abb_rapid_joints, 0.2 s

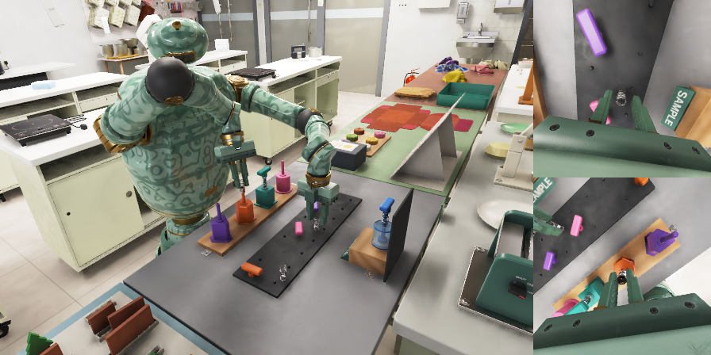R joints 134 7 -110 132 120 -86 -10, 342 -42 141, 26 -13 -96, -44 -90 0, 15. L joints 86 11 -78 75 111 -115 6, 555 34 48, 0 0 -100, 100 -6 0, 35. Torso joints 249. Base. Camera 943 -707 616, -54 71 -46, 81 59 -5
T_ROB_R: MoveAbsJ [133.8,7.4,-110.4,131.9,119.8,-85.5,-10.4], vmax, fine, tool0;
T_ROB_R: g_MoveTo 15.4;
T_ROB_L: MoveAbsJ [85.5,11.2,-78.3,75.0,110.7,-115.1,6.1], vmax, fine, tool0;
T_ROB_L: g_MoveTo 34.6;
Set_torso [248.6];
Set_base [0.0,0.0,0.0];

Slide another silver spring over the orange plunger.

T_ROB_R: MoveAbsJ [130.8,5.9,-113.0,132.0,114.8,-84.5,-8.2], vmax, fine, tool0;
T_ROB_R: g_MoveTo 10.1;
T_ROB_L: MoveAbsJ [84.1,11.0,-77.2,75.1,109.4,-115.6,6.1], vmax, fine, tool0;
Set_base [0.2,0.1,0.0];
